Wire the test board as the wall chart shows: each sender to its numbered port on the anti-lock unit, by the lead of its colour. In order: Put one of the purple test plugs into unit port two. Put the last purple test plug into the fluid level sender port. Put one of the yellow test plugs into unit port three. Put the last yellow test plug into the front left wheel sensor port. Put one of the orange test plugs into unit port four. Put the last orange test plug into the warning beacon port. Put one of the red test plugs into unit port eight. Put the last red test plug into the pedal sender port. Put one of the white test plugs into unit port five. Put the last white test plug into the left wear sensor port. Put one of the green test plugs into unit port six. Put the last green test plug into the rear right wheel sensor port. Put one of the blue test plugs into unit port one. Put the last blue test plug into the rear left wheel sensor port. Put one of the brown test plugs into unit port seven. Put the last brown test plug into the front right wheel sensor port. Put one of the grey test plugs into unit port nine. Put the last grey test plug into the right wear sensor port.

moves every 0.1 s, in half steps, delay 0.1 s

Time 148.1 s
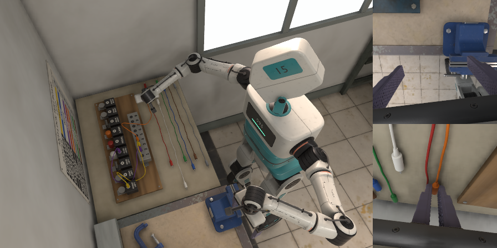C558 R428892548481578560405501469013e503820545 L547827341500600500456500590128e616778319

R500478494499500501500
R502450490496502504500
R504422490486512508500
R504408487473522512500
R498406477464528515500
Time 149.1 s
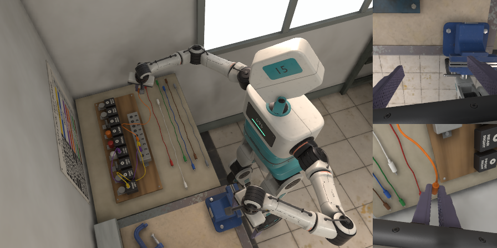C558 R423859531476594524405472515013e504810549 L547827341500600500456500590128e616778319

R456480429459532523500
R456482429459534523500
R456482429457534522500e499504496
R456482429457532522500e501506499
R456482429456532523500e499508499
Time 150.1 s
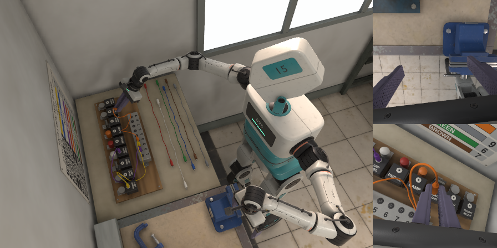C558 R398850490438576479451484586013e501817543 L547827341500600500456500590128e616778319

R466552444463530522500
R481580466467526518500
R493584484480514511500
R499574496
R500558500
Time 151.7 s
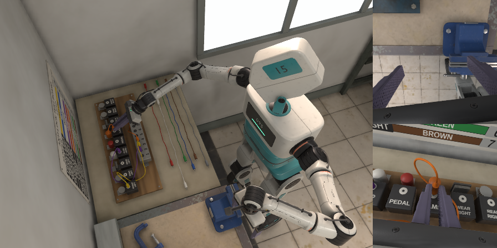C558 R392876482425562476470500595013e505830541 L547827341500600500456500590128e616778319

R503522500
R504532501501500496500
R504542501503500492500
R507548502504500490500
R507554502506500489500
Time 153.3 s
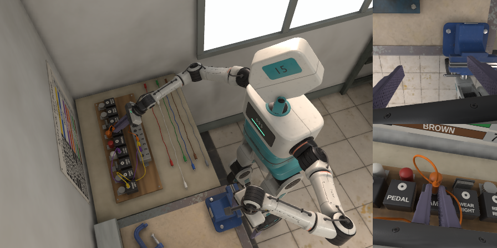C558 R393880482426563476470500595013e505832540 L547827341500600500456500590128e616778319

hold
R500500500
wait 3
R500500500500500500510
R500500500500500500508
hold
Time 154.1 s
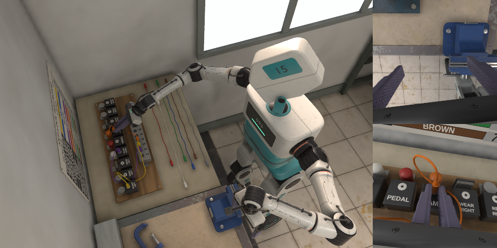C558 R393880482426563476470500595013e505832540 L547827341500600500456500590128e616778319

hold
hold
R507484502
R515458504
R524430510506496497500
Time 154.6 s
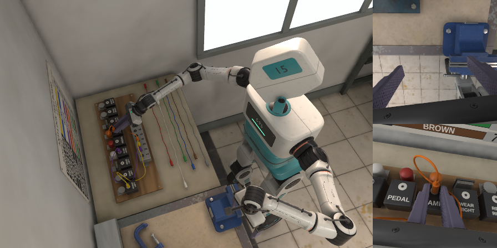C558 R394877482426563476470500595021e505830542 L547827341500600500456500590128e616778319

R534412512514490492500
R539412523524484485500
R543422539536476479500
R544446557543470475500
R544474571544468474500
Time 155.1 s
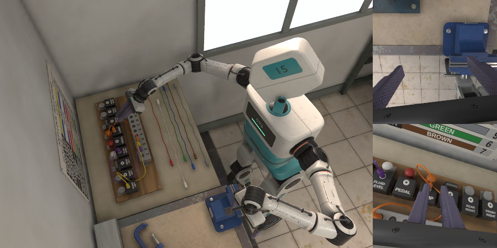C558 R403855489437575482455484588021e504817547 L547827341500600500456500590128e616778319

R541498580546468472500
R537512584546468472500
R534516581546468472500
R534516578546468472500
R534516575546468472500
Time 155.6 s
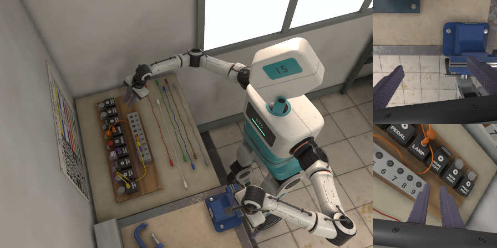C558 R414856511461592502426467559021e503812547 L547827341500600500456500590128e616778319

R533516577547468474500
R534516578546468475500
R534516578546468475500
R536518580546468475500
R534518581546470475500
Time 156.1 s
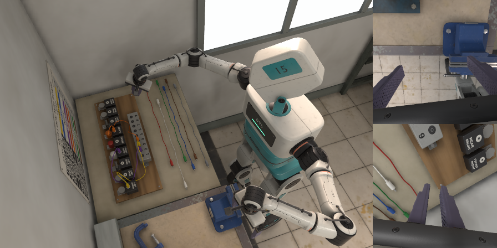C558 R423860532478592533406471518021e503811547 L547827341500600500456500590128e616778319

R533526583546470475500
R531538581544470474500
R523550570540472478500
R511560551533476482500
R504560533524484488500
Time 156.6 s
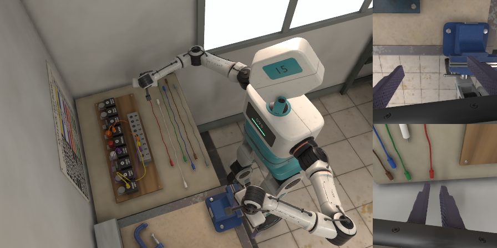C558 R431870553483576562402493482021e506814551 L547827341500600500456500590128e616778319

R500552520514490492500e493510490
R498534510507494496500e499504496
R499514504
hold
hold
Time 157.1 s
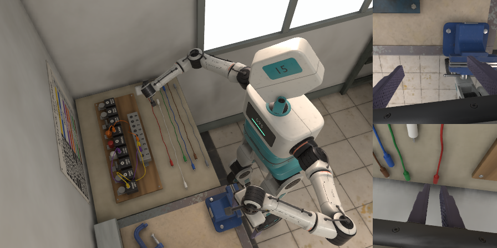C558 R431880558483571569403500475021e505816549 L547827341500600500456500590128e616778319

R500502503
R495512518
R491522534
R488530539500498500500
R488534537
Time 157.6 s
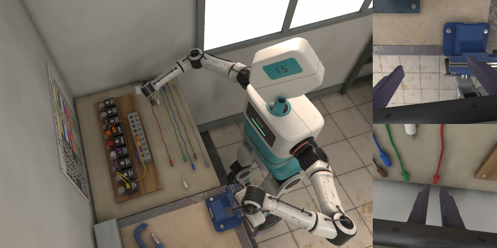C558 R429884562483571568403500475021e506817550 L547827341500600500456500590128e616778319

R491532528
R496528515
R497522506
R499518501
hold
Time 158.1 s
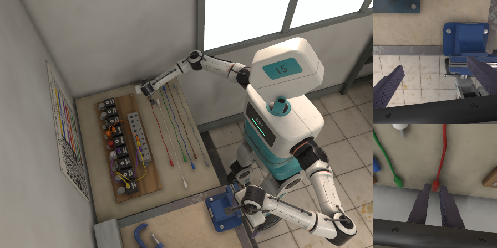C558 R428891568482571568403500474021e506819548 L547827341500600500456500590128e616778319

R500502500
hold
hold
R500500500500500500479
hold
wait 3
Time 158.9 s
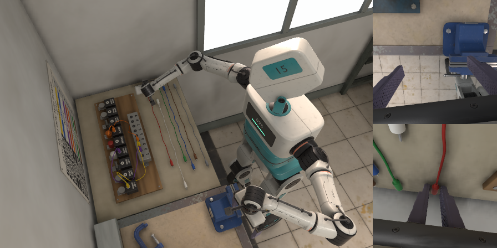C558 R428892568482571568403500474013e506819548 L547827341500600500456500590128e616778319

hold
R500484497
R502458493499500501500
R503432492489506505500
R506414489476516510500
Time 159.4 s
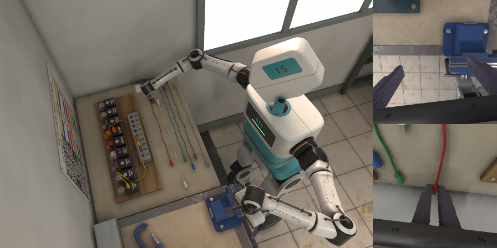C558 R428884566481573566403497476013e507816551 L547827341500600500456500590128e616778319

R503406477466524514500
R499406465460528516500
R494418450456530518500
R488438433453530518500
R486456422453530518500
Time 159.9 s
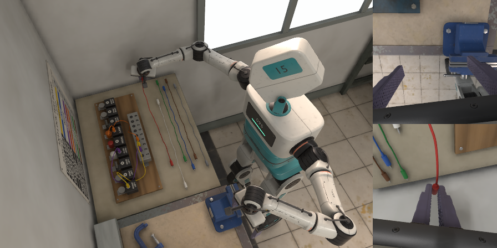C558 R427861555482591538403478506013e509808555 L547827341500600500456500590128e616778319

R483470413453532520500
R482478412453532520500e506492506
R483480413452530519500
R483478413450530520500
R482480412450530520500
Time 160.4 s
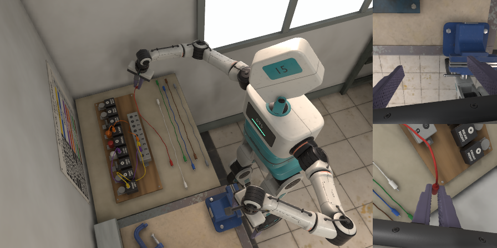C558 R423854531470595503415473546013e510807557 L547827341500600500456500590128e616778319

R482480409450530520500
R482480409453530520500
R482486406453530520500
R480496402453530520500
R483524416454528519500
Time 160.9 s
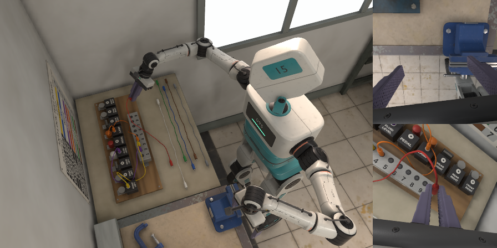C558 R417850505449582474438486578013e515807561 L547827341500600500456500590128e616778319

R487566440459526518500
R495586466469518514500
R502584487484508507500
R501570499
R500554500
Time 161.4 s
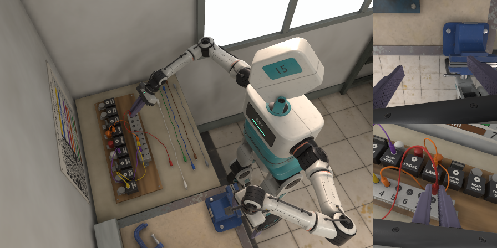C558 R416869496438570464451500587013e519810563 L547827341500600500456500590128e616778319

R501536501
hold
hold
hold
R499506501
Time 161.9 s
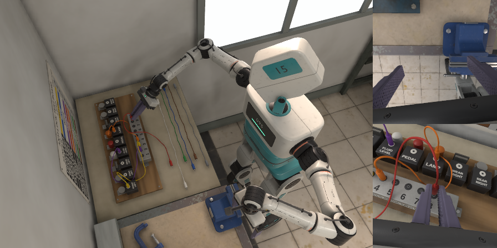C558 R416873497438570465451500587013e518811563 L547827341500600500456500590128e616778319

R497512503
R499516501
R501514501
R501516501
R501522501
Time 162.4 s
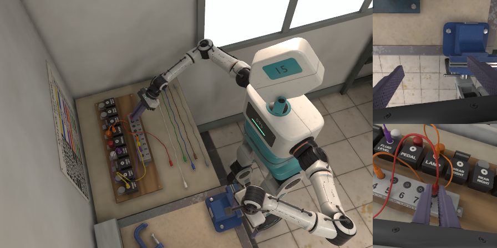C558 R416876497437569464451500587013e518812562 L547827341500600500456500590128e616778319

R501530501501500496500
R504538501503500492500
R507542502
R508548503504500490500
R508542503
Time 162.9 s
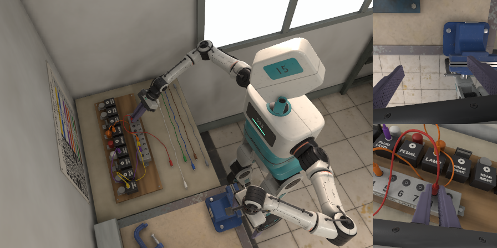C558 R416879497437569464451500587013e518814562 L547827341500600500456500590128e616778319

R508538503
R506520503504500493500
R503500503503500497500
R501496501501500499500
hold
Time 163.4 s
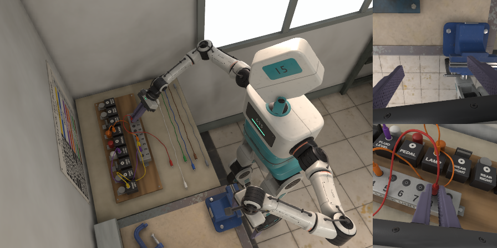C558 R416879497438570464451500587013e518813562 L547827341500600500455500590128e616778319

hold
hold
R500500500
hold
hold
hold
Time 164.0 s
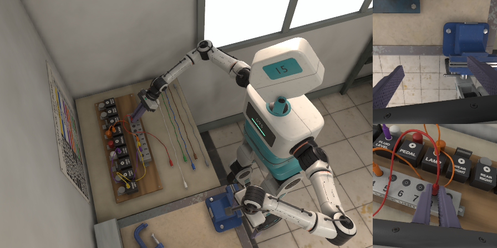C558 R416879497438570464451500587013e518814562 L547827341500600500456500590128e616778319

R501500501500500500510
R500500500500500500508
hold
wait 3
R501498501
R507478504
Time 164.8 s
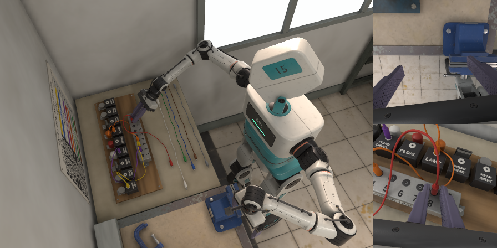C558 R416879497438570465451500587021e518813562 L547827341500600500456500590128e616778319

R515452510
R525426515496506493500
R534412515493514482500
R542416501488524470500
R550430482484532460500
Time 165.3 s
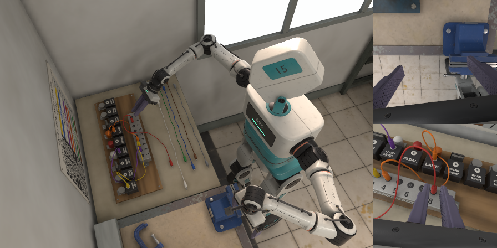C558 R422862500442574467458507590021e522805566 L547827341500600500456500590128e616778319

R554458464482536453500
R555484447481538452500
R552504439482538453500
R549514439482538453500
R546516438481538452500
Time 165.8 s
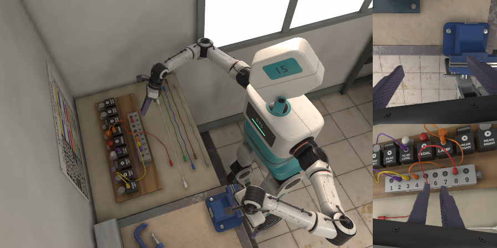C558 R437855488465589469500533595021e512811558 L547827341500600500456500590128e616778319

R545516440480538453500
R545516440481538454500
R545516443482538453500e476512470
R545516443482538453500
R545516440481538454500
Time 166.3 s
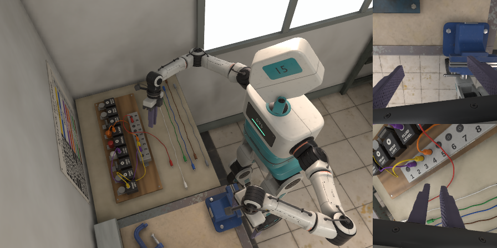C558 R449859472494592461549537579021e505816548 L547827341500600500456500590128e616778319

R546518438481536454500
R548520440481536454500
R545530440481538454500
R542542443482538456500
R533552451484532460500
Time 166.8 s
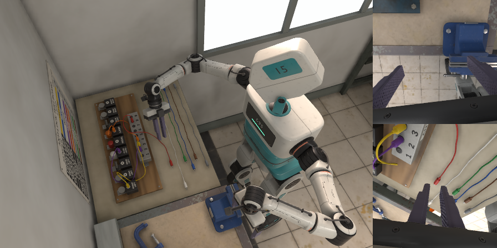C558 R462866455515581444585518549021e504823545 L547827341500600500456500590128e616778319

R522558462485528467500
R512556475489520477500
R507548485495512486500
R504530490497506494500
R501512496499502499500
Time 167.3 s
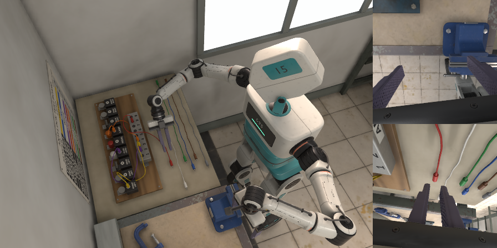C558 R466880447521571433595500530021e507830544 L547827341500600500456500590128e616778319

R500500500
hold
hold
hold
R505512482
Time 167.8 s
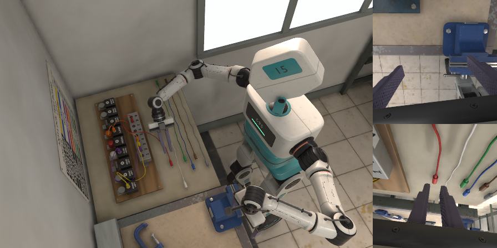C558 R466880446521571432595500530021e507831544 L547827341500600500456500590128e616778319

R510524465
R512532458
R510534462
R509534472
R506528483
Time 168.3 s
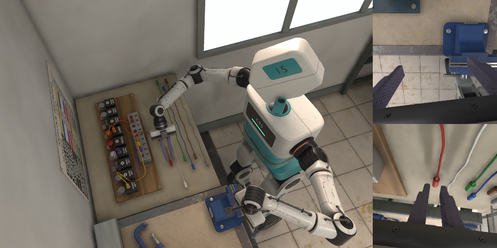C558 R469888437521571433595500530021e505836538 L547827341500600500456500590128e616778319

R502524493
R500518497
R500510500
hold
hold
R501502501501500501479
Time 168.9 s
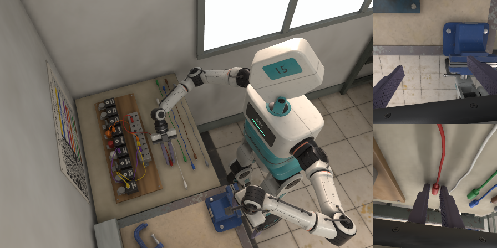C558 R469892436521570432595500530021e506837537 L547827341500600500456500590128e616778319

hold
hold
hold
hold
hold
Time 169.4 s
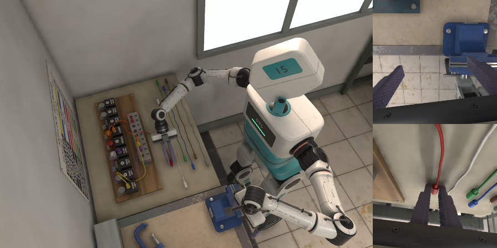C558 R470892436521571433595500530013e506837537 L547827341500600500456500590128e616778319

R496488501e496488504
R494462506
R494432508504494510500
R497414511511482520500
R490406515518474530500
